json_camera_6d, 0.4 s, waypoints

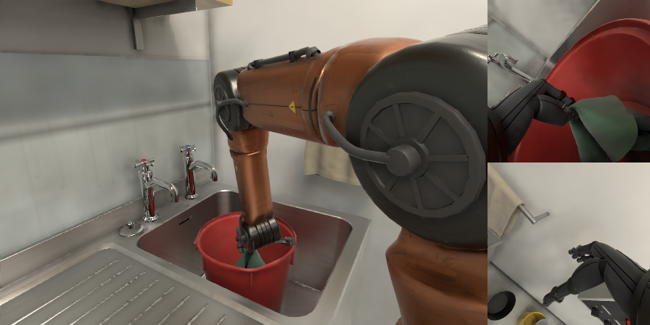R 470 -192 455, 1 95 31, 53 -27 80, 81, tips 13 -10 103, 18 89 104, 3 90 105, -11 90 102. L 14 249 802, -4 84 53, 24 53 -81, 0, tips 11 -29 104, 19 -41 105, 3 -42 105, -10 -40 101. Camera 1324, -1 -95 -31
{"right": {"position": [0.470, -0.192, 0.455], "rotation": [-0.848, -0.156, 0.507, 0.530, -0.269, 0.804], "gripper": 0.081, "thumb": [0.013, -0.010, 0.103], "index": [0.018, 0.089, 0.104], "middle": [0.003, 0.090, 0.105], "ring": [-0.011, 0.090, 0.102]}, "left": {"position": [0.014, 0.249, 0.802], "rotation": [0.969, -0.093, 0.228, 0.242, 0.528, -0.814], "gripper": 0.000, "thumb": [0.011, -0.029, 0.104], "index": [0.019, -0.041, 0.105], "middle": [0.003, -0.042, 0.105], "ring": [-0.010, -0.040, 0.101]}}

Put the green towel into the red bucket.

{"right": {"position": [0.470, -0.192, 0.454], "rotation": [-0.848, -0.156, 0.507, 0.530, -0.270, 0.804], "gripper": 0.081, "thumb": [0.013, -0.010, 0.103], "index": [0.018, 0.089, 0.104], "middle": [0.003, 0.090, 0.105], "ring": [-0.011, 0.090, 0.102]}, "left": {"position": [0.013, 0.253, 0.802], "rotation": [0.969, -0.093, 0.228, 0.242, 0.518, -0.820], "gripper": 0.000, "thumb": [0.016, -0.058, 0.091], "index": [0.015, -0.022, 0.096], "middle": [0.004, -0.034, 0.100], "ring": [-0.009, -0.040, 0.101]}}
